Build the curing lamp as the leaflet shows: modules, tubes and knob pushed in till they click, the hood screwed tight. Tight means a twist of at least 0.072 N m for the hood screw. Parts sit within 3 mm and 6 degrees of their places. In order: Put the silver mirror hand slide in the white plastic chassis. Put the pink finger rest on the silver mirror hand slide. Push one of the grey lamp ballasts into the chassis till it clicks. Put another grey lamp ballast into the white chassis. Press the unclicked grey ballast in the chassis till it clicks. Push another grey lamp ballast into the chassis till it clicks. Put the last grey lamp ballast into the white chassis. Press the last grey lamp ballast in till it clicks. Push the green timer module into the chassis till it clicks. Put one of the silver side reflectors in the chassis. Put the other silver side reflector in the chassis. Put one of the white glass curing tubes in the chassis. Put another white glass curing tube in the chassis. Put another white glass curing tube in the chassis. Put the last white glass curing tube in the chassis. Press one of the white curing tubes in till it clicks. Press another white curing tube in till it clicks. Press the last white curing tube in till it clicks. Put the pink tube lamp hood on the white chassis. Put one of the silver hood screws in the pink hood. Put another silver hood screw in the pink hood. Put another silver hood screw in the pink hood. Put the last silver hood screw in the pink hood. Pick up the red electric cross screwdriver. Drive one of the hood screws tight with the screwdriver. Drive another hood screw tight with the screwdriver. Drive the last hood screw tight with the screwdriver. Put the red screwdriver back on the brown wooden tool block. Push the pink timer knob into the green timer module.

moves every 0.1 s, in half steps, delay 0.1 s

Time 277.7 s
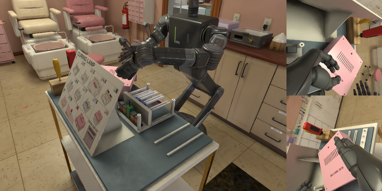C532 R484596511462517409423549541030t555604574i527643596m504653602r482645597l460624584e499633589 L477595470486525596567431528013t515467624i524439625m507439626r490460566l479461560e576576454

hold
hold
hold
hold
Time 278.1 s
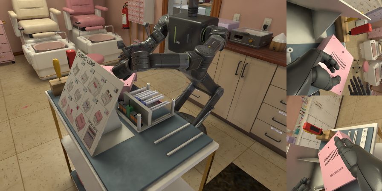C532 R485596511462517409423549541030t555604574i527643596m504653602r482645597l460624584e499633589 L475593471493516598575435516013t515467624i524439625m507439626r490460566l479461560e570578457

Lt504498500i500495501m500499500
L500498504t527487497i502474502m500485504r500501505l500501501
Lt545470485i503446493m500452503r498493531l499500516
Lt543454469i502433476m499426488r494453553l492480539
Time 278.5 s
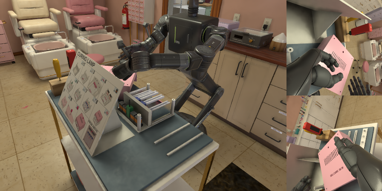C532 R484596511462517409423549541030t555604574i527643596m504653602r482645597l460624584e499633589 L475594471493516598575435516020t533460624i525421628m507429629r491461571l479461561e570578457

Lt519448458i501448471m498435478r490408532l482437536
Lt496458464m498463479r491412501l480424510
Lt490477480i500490490r500449481l488444487
Lt491490493m499491492r503485489l498478487
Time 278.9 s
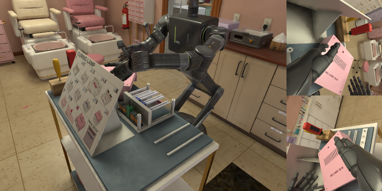C532 R484596511462517409423549541030t555604574i527643596m504653602r482645597l460624584e499633589 L475594471493516598575435516031t563402578i527359599m505355609r480369610l460393598e570578457

Lt494496498r502491491l501492493
R500512504 L501512508t496498500m500495495r500494494l501495495
R497538508500498502500 L503538514t498499500
R497558508e511526557 L503556516r500498498l500498498
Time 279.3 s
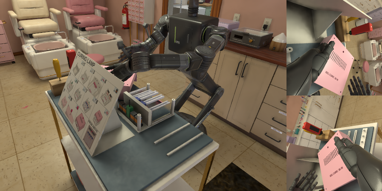C532 R484599511463517409423549541030t555604574i527643596m504653602r482645597l460624584e500635592 L475597472493516598575435516030t556396574i527357597m505347602r482356598l460378586e571580457

R498560504e511522555 L501560514r500499499
R499548494498500500500e511516535 L501548514
R497534484e507510511 L504534522
R498518476 L506514529t501501500
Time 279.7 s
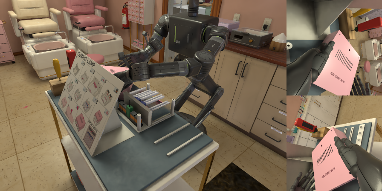C532 R483610510463517409423549540030t555604574i527643596m504653602r482645597l460624584e502639600 L475607475493516598575435516029t555396574i527357597m505346602r482355597l460377585e572586457

R496506472 L505506533
R498486476i500499501m499499501r500499501 L505486531t501500500
R499460484498496500500i500499502r499499502 L504462524502502498500i499501502m499503503
R496438496496486500500i500497505m500496505r500497505e477478482 L506438525504496498500t499500500i500502503m499505506r500502503
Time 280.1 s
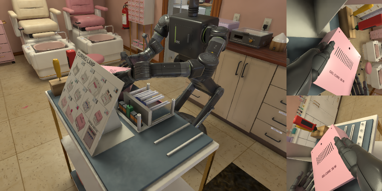C532 R483610506461518410424548543034t555604574i526646593m504658596r482648593l460624584e503638596 L476607478490518598574436519034t556396574i527353593m504342596r482352593l460377585e575587456

R495428512496474500500r501497504l500499500e461474507 L515424531504486500500i500504505m500505506
R490432523494464501500i501494507m501495507r501494507e455478532 L527430540502476500500r501504505
R490442525494460501500i501494507m501494507r501494507e458484551 L528442545504472500500i501505506m500506507r501505506e567466472
R486450525494456501500m501492509r502493508l499500499 L528452549504470498500i501506507m500507508r501505507e558466479
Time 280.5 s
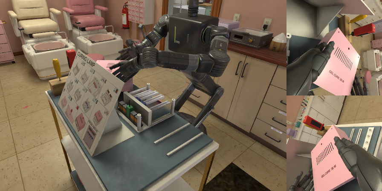C532 R481598510475519405419549531033t555604574i526646594m504657598r481647595l461622586e497634595 L479595481475520595570436532034t555396574i526353592m504342596r482352593l460377585e585581451

R486452523494456501500m501492508r502492508 L524454550506470499500m501507509r501506507e553460484
R488456519494456501500i501495505m501493508r502496503l499502497 L526456552506470501500i501507508r501507508l500501501
R495456516492454499500r502497502l500502497 L530458551506470501500m500508509r501507508
R509458513492454499500m501493507r502498501 L542460552506470502500i500507508m500510511r501507508
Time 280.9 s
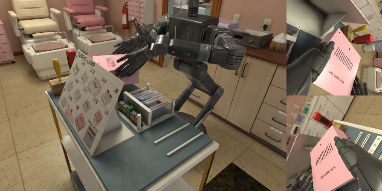C532 R478589516503519402414550507030t555604574i526644596m504655600r482645598l460621588e487628609 L484586487448521583557435551033t555396574i527354594m504343598r482353595l460377585e601568446

R529464509492456499500i501496504m501493508r501497501 L558464549506472502500i500507508m500510512r501507508
R552470502492456499500i501496505 L574470546506476502500i500507508r501507508
R569476496492460499500r502495503l500502498 L585476539506478502500i500507508m500511512r501507508
R571482492492464499500i501495506m501491510r501498501l499502498 L583484535506482502500m500509509
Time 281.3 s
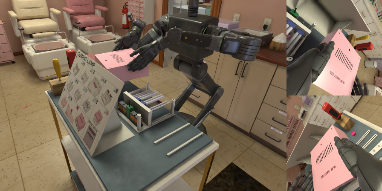C532 R485584519525518405415551487032t555604574i527645595m504656599r482645595l461622587e484626613 L498581491430522568542435564031t555396574i527356597m504345601r482355597l460377585e615561446

R563488489494470499500r501497503l499502498 L566486530506488504500
R547490492494476499500i501494507m501490511r501496504l499501498 L540490525506496504500m501509509
R531494493m501489512r501496505l500502497 L514492521m501510510r502505505
Rl500500499
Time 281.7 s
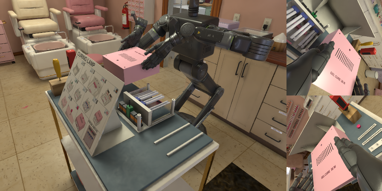C532 R493583518534518408416550478032t555604574i527645595m504656599r483645595l460623585e484625612 L508580493424522561535435567030t555396574i527357597m504346601r482356598l460377585e623562447

R515496493494488498500i501494506m501488512r500496506l500499501
Li501506506
Ri500493507m501488513r500495506
Rm501487513 Lm501510511
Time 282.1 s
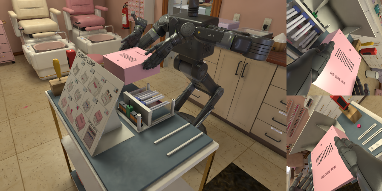C532 R493583519535518408417551478031t555604574i527644596m504655600r483646596l460623585e484625613 L508580493424522561535435567030t555396574i527357597m504346601r482356598l460377585e623562447

Ri500493507 Li500505505
R521494492490490501500r501495506 L498492520501510510500m500511511r501505505
R525494492488490503500i501493507m501487513 L500490522499510512500m500509510r501505505
Ri501493507r501495506 L500490522
R521494494492488499500i501494507r500496505 Lm500510510
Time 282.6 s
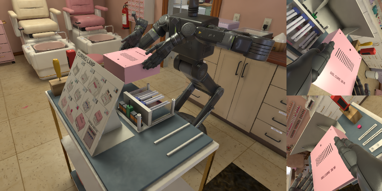C532 R493583519534517407415549478030t555604574i527643597m504654601r483645598l460623585e485626613 L509579493423522560536437569031t555396574i527357597m505345601r482355597l460377585e624562447

Lm500511511
Ri500494506
Ri500494506r500497503 Lm500511511
Rm501487512r501496504 Lm500512511
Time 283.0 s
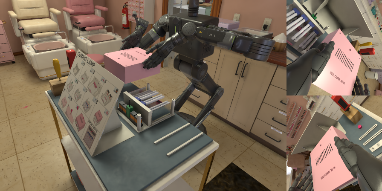C532 R494583519534516407415548478030t555604574i527643598m504654602r482645598l460623585e485627613 L510579493423522560536438569031t555396574i527356596m504345601r482355597l460377585e625562447

Rr501497503 Li500506507m500513512 B500501500
Ri501495506r501496504 B501502500
Lm500513512 B501503500
Ri501495506m501487513 Li500506506m500513512 B501504500
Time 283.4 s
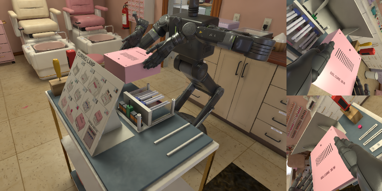C532 R494583518534516407415548478030t555604574i527643597m504654601r483644598l460623585e485627612 L510579492423522560536438569030t555396574i527357597m504346601r482355597l460377585e625562446

Ri500494506r500497504 Li500505505m500514513r501505506 B502504500
Ri500493507 Li500505505 B502505500
Rr500496504 Li500505505 B502506500
Ri501495504m501486513r500497502 Lr502505505 B503507500
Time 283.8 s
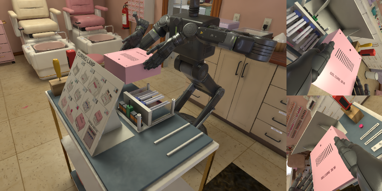C532 R494583516533516407415548478030t555604574i527643597m504654601r482645598l460623585e486627611 L510579490423522560536438569030t555396574i527357597m504347601r482355598l460377585e625562445

Rm501486513r500497503 B503507500
Ri501495505 Lm501514513 B503508500
Ri500494506r501496505 Lm501514514r502504504 B503509500
Rr501496504 B503509500
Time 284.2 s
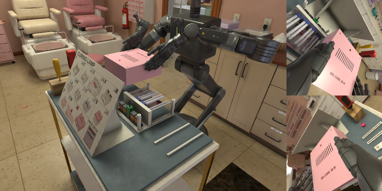C532 R495583513533516407415548478030t555604574i527643597m504654601r482645597l460623585e487627607 L511579487423522560536438569030t555396574i527357597m504347601r482356598l460377585e626562441

B503509500
Rm501486514 Li500504505m500513513 B504510500
Ri501494506 B504510500
Rr501496504 B504510500
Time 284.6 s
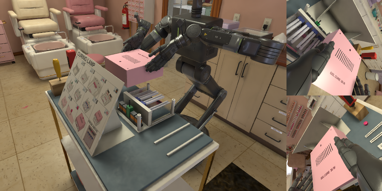C532 R497583508533516407415548478029t555604574i527642597m504654602r482644598l460623585e488627602 L513579482423522560536438569031t555396574i527356597m504346601r483355597l460377585e628562436

Li500504504r501504505 B504510500
R517494491m501486513r501496505 Li500505505 B504510500
Ri500494506 Lr501504505 B503510500
Rr500496504 Lm500514514 B503510500
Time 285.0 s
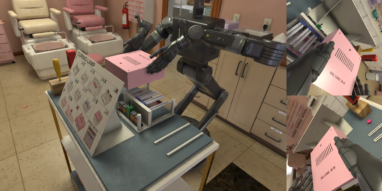C532 R498583504534516407415548478029t555604574i527642597m504654602r483644598l460623585e489627599 L514579478423522560536438569031t555396574i527356597m504346601r482355597l460377585e629562433

Ri500495506r500497503 Lr501504504 B503509500
Ri500495506 Lr501503504 B503508500
Ri500496505 Lm500514513r501504504 B503508500
Ri500496504m502486513 Lr501503504 B503508500
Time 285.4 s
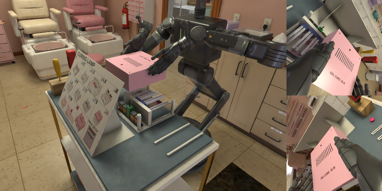C532 R499583500533516407415548478029t555604574i527643598m504653602r482644598l460623585e491627594 L515579474423522560536438569031t555396574i527356597m504346601r482355597l460377585e630562428

Li500505505 B503508500
Ri500496504r501498503 Lm501515514r501503503 B503507500
Lr502504504 B502506500
Ri501497504 Lm501515514 B502505500
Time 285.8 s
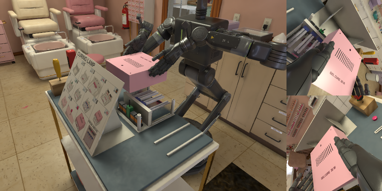C532 R500583497534516407415548478030t555604574i527643597m504654601r482645597l460623585e491627591 L516579470423522560536438569030t555396574i526357597m504346601r482355598l460377585e631562425

Rr500498503 B502504500
Rr500497504 Lr501503502 B501503500
Ri500495505r500496505 Li500504505r501503502 B501502500
Ri500495506m501484515r501494507 Lr501502501 B501502500
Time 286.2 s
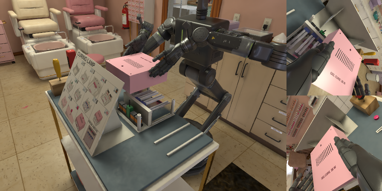C532 R501583495533516407415548478030t555604574i527644597m505654601r483646597l460623585e492627589 L517579469423522560536438569030t555396574i526357597m504347602r482356599l460377585e632562423

Ri500496505r501493507 Li500504504r501502500
Ri500497503 L492494519r501501499
Ri500496504r500494505 Li500504504r501500499 B500501500
Ri500497503r500498501 Lm501515514r501501499 B501502500
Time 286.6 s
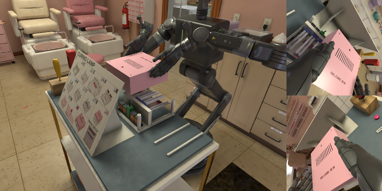C532 R501583494533516407415548478029t555604574i527643598m504653602r483644599l460623585e492627589 L517579468423522560536438569030t555396574i527357597m504346601r483355597l460377585e632562423

Lr501500498 B501503500
Lm501516515r501502501 B501504500
Ri500498501 Lr500501502 B502505500
Lm502516516r499498499 B502506500
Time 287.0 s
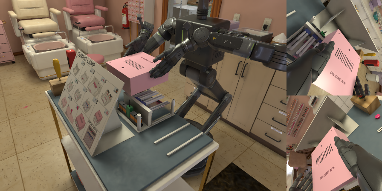C532 R501583493533516407415548478029t555604574i527642599m504653602r482644598l460623585e493627587 L517579467423522560536438569031t555396574i526356596m504346601r483355595l460377585e632562421

Ri500498501m502486513r500499502 Lr499501502 B502507500
Ri500499500 Li501505506m502517516 B503507500
Ri500499500 Lm502517516r500501502 B503508500
Ri501499499 Li501506507r500501502 B503508500
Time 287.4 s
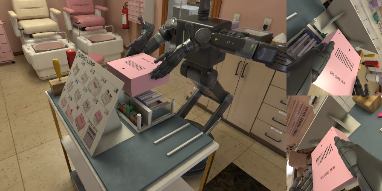C532 R502583490533516407415548478029t555604574i526642598m504653602r482644598l460623585e493627585 L518579464423522560536438569031t555396574i527356596m504345600r483355596l460377585e633562419

Ri501500498 Lm502518516r500502503 B503509500
Ri501501497 Li501505506m502518517 B504509500
Ri501502496m503486513 Lr499502503 B504509500
Ri501502495 Li500506506m502518516r499502503 B504510500
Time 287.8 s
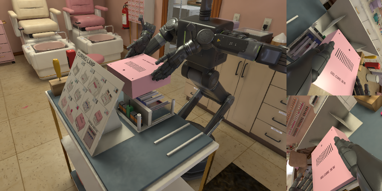C532 R503583486534516407415548478030t555604574i527644597m504654601r482645597l460623585e495627581 L519579460423522560536438569031t555396574i527356597m504346601r483355597l460377585e634562415

Li500508507 B504510500
Ri501503494m503484515 Li500507506r499501502 B504510500
Ri500501496 Li500504503 B503510500
Ri499498503r501496505 Li500503503r500501502 B503510500
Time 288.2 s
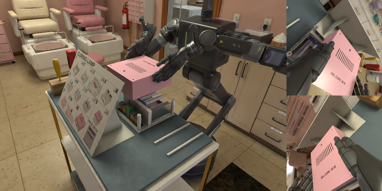C532 R504583481534516407415548478033t555604574i528647591m504656599r482647595l460623585e496627576 L520579455423522560537438569029t555396574i527359599m505348603r482355598l460377585e635562410

Ri499497506m503482517r501495505 Li500502503r500504504 B503510500
Rr501495506 Lm501516514r501505505 B504509500
Ri500498504m503481518 Lr500500499 B504509500
Rm503480518r501494507 Li499502502r500499498 B503508500
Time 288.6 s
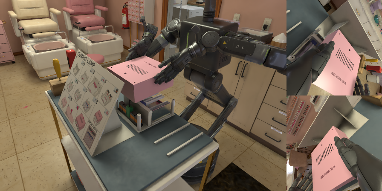C532 R506583477534517407415548478032t555604574i527646594m504655599r482647595l460623585e497627572 L522579451423522560536438569029t555396574i527358599m504348603r482357600l460377585e637562406

Rm503480519 Lm501514513r500498497 B503508500
Ri499497503m503480519r500494506 B503507500
Rm503480518r500494506 Li500502502r501499498 B502506500
Rm503480518 Lm502515514r501500498 B502505500
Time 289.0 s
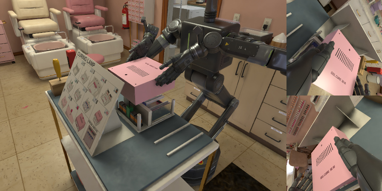C532 R507583474534517407415548478030t555604574i527644596m504654601r483645597l460623585e498626568 L523579448423522560536438569030t555396574i527357597m504346602r482355598l460377585e638562402

Lr501500498 B502505500
Rr500495505 Lm502516515r501500498 B501504500
Lr501500497 B501503500
Lr500499496 B501502500
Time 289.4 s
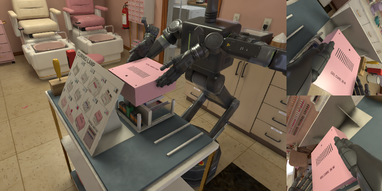C532 R507583472534517407415548478030t555604574i527643597m504653602r482644598l460623585e499626566 L524579446423522560536438569031t555396574i527356596m505346601r482354597l460377585e638562400

Ri500499502r500495505
Rm503481516 Lm501517516 B500501500
Lr500499500 B501502500
Ri500499501 Li499504505r500499501 B501504500
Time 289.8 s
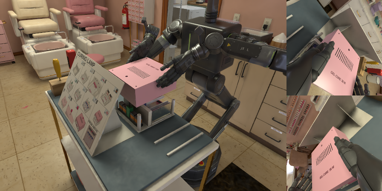C532 R508583471534516407415548478029t555604574i527643598m504653603r482643599l460623585e499626565 L524579445423522560536438569031t555396574i527356596m504345600r482354594l460377585e639562399

Ri499500500 Lm501518517r500500502 B502506500
Ri500500499r500496505 Li499505505r500502504 B503507500
Lm501519517 B503508500
Rm503482515r500497504 Li499505505r500501501 B503509500
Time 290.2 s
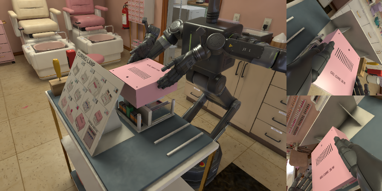C532 R508583468534517407415548478029t555604574i527643597m504653602r482644599l460623585e500626562 L524579442423522560536438569031t555396574i526356596m504345601r482353596l460377585e640562396

Ri500499501r500498503 Lm502519517r500501501 B503509500
Ri500498502 Li500505506m502519517r500501501 B503509500
Rr501495505 Lr500501501 B503508500
Rm504481517r501493507 Li500504505r500500499 B503507500
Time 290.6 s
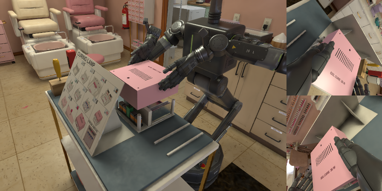C532 R510583465534517407415548478030t555604574i527643596m504653601r482645598l460623585e501626559 L526579439423522560536438569030t555396574i526357597m504346602r482355598l460377585e641562393

Ri500498503r501494506 Lr500501500 B502505500
Ri500498503r500498502 Lr500501500
Ri500498502m503482516 Li500504504r500500499
Ri500499501 Li500503503r500500498
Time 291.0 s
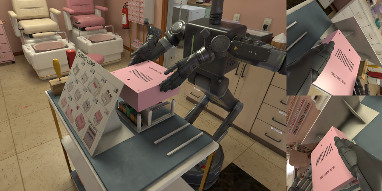C532 R510583463533517407415548478030t555604574i527643597m505653602r483645598l460623585e501626557 L526579436423522560536438569030t555396574i527357598m504347602r483355598l460377585e641562391

Lr500500498
Lr499499497
Ri499498502 Lr499498496
Lr499497495
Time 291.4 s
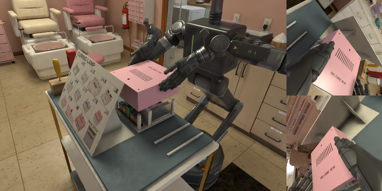C532 R510583463533516407415548478030t555604574i527644596m505654601r483645597l460623585e501626557 L526579437423522560536438569030t555396574i527357597m504347602r482355598l460377585e641562391

Rm503481517 Lr499497494
Ri500498503 Lr499496493
Lr500497493
Lm501519516r500498497
R517496491 L494496520r501502502
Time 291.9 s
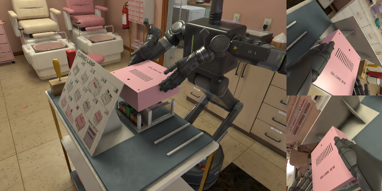C532 R510583463534516407415548478030t555604574i527644597m505654601r483645597l460623585e501627557 L526579437423522560536438569030t555396574i527357597m504346602r482352594l460377585e641562391

R521512488490488503500i499498502 L496512518503510510500r501503505
R525532484487488507500 L501532514499510516500m501519517
R527544484488488505500m503481518 L501546516r500502502
R523546488r500497503 L498546518503512510500
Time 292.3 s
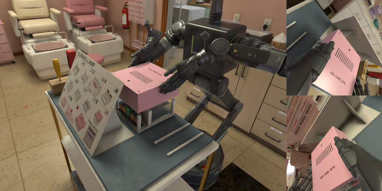C532 R511586462533516407414545477030t555604574i527644597m504654601r483645597l460623585e504630559 L527583436423521560538441571031t555396574i527356596m504346601r483354596l460377585e643565391

R519546490m503480518 L494546522
R517548489m503479518 L490546523m502520518
R519546490i500497503 L490546523r500502502
R519546490 L490546523i500505505m502521519
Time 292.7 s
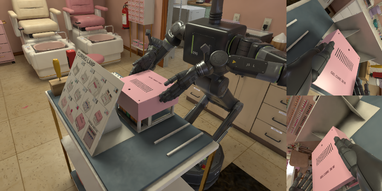C532 R511597462533515407413543476030t555604574i526644596m504654601r482645597l460623585e512636566 L527593436422520560540442571031t555396574i527356596m504346600r482354596l460377585e644570391

R519546488m503480517e527514534 L492546523
R519544488r499496504 L492544525r500502503e492542501
R519532490m503480518 L490534525i500505505m502522519e492542501
R519522490 L490522525i500505506e492534501
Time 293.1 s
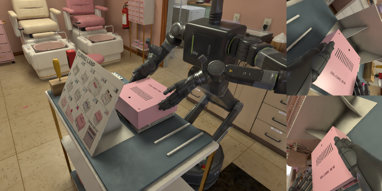C532 R511607461532515407413543477030t555604574i527644596m504654601r482645597l460623585e518640573 L527603436422521559539442572031t555396574i527356596m504346601r482354596l460377585e643576391

R519514488i500497504m503479518r500496504 L490512523i500506506r500503503e492524501
R519512488r500496505 L490510523m502522519r500503503e494522501
R519510488r500495505 L490510525i500505506m502522519e494522501
R519510488m503479518r500496505 L490508525m502522519r499502503e496522502
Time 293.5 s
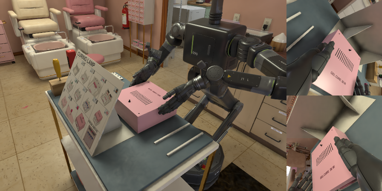C532 R511612462532515407413543477030t555604574i527644597m504654601r482645597l460623585e521641575 L527609436422521559539442572030t555396574i527357596m504346601r483355597l460377585e644581392

R519506488i500497503 L490504525i499505506
hold
Rr498496504 Lr499502502
L488500523m499522519r499501501
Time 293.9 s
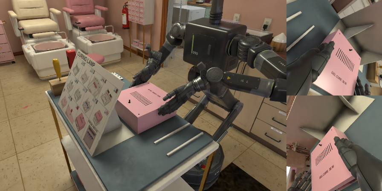C532 R511614462532515406412542477030t555604574i528644597m506654602r484645598l460623585e522641577 L527610436422521559539443572030t555396574i528357597m506347602r483355598l460377585e644584392

Rm500479518
R519496486i498497503 L488498523i497505505r499502502
R519494486r497496504 L488494523m499521518
R519490486i497497504m500479518 L488492525i497504504
R519490488m500479518 L490492525m499521518e494514501
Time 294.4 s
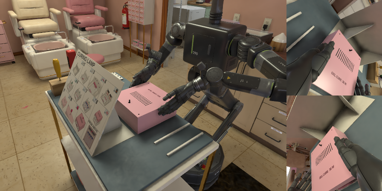C532 R511613462532516406412542477030t555604574i527643596m505654602r483645598l460623585e522641577 L527610436422521558539443573030t555396574i527357598m505347602r481355598l460377585e644583392

L492492527r501502502e496516502
R521494490r499497504
Ri500498503 L492494527m500521518
R521498490 L490498525i499504504
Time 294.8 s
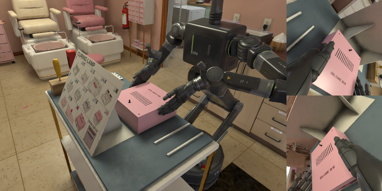C532 R511613462532516406412542477030t555604574i526644597m503654602r481645597l460623585e522641576 L527609436422521559539443572030t555396574i526357597m504347602r481355597l460377585e644585392

R521500488i500498502m502478519r500497503 L490500525r502502502
R519500488i500497503r500498502 L490500525
Ri500498502m502478519r500497503
Ri500497503 Li499504504r501502503
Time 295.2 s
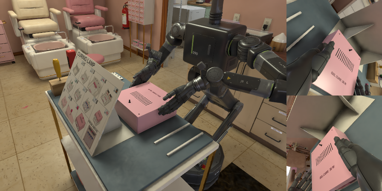C532 R512613462532515406412542477030t555604574i527644596m505654601r482645597l460623585e522641577 L527610436422521559539443572030t555396574i526357597m505347602r482356597l460377585e644585392

Rr500496504
Ri499496503 Lr501502502
R515498493 L494498520i499504505
R508498501i499496504 L499498510i499503504m499521517
R501498508i499498502 L506500501
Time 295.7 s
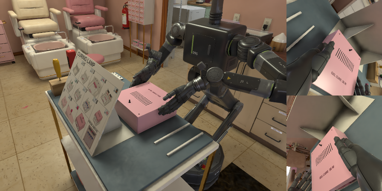C532 R511613462532515407412542476029t555604574i527642597m505653603r483644598l460623585e522641578 L528610436422521559539443572029t555396574i527358598m505347603r483356598l460377585e645585392

R495496514494488496500i499499502m500480517 L511498493r500500501
R488484523i500501500m499481515r500501499 L515484485i500500499m499516513r499498499
R483464531i501502499m499482514r500503497 L520464478i501497497
R483438531500494502500i501502498m500487509 L518438475500506502500i501497496m500511509
